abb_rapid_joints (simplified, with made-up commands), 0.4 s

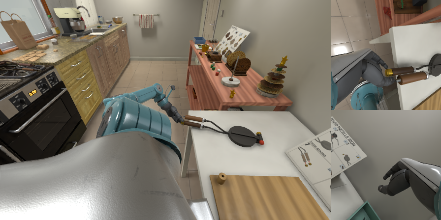R joints 51 24 -8 111 30 -80 8, 624 -241 290, 49 11 -87, 84 19 50, 12, tips 15 28 124, 15 67 126, 6 44 74. L joints -27 57 40 58 110 -80 49, 284 608 23, 49 -83 -25, -18 -38 91, 19, tips 15 -23 124, 15 -71 125, 6 -43 74. Torso joints 276. Base. Head 80 39. Camera 96 85 543, 14 77 -62, 98 -18 0
T_ROB_R: MoveAbsJ [50.8,24.2,-7.8,111.1,30.2,-79.6,8.4], v10, fine, tool0;
T_ROB_R: g_MoveTo 12.2;
T_ROB_R: Set_thumb [14.9,28.1,124.1];
T_ROB_R: Set_index [15.0,67.1,126.0];
T_ROB_R: Set_middle [6.1,43.5,74.1];
T_ROB_L: MoveAbsJ [-26.9,56.6,40.2,58.1,109.7,-80.1,49.2], v10, fine, tool0;
T_ROB_L: g_MoveTo 19.1;
T_ROB_L: Set_thumb [14.7,-23.0,124.1];
T_ROB_L: Set_index [14.9,-71.0,125.5];
T_ROB_L: Set_middle [6.2,-43.2,74.1];
Set_torso [276.5];
Set_base [0.0,0.0,0.0];
Set_head [79.6,38.6];

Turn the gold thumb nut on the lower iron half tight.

T_ROB_R: g_MoveTo 12.3;
T_ROB_R: Set_thumb [14.9,28.0,124.8];
T_ROB_R: Set_index [15.6,66.8,126.0];
T_ROB_R: Set_middle [6.0,43.9,74.0];
T_ROB_L: MoveAbsJ [-27.0,56.6,40.3,58.2,109.7,-80.1,49.1], v10, fine, tool0;
T_ROB_L: g_MoveTo 11.0;
T_ROB_L: Set_thumb [14.7,-28.0,124.2];
T_ROB_L: Set_index [14.9,-65.0,125.5];
T_ROB_L: Set_middle [6.1,-43.3,74.4];
Set_base [0.2,-0.1,0.0];
Set_head [79.6,38.7];
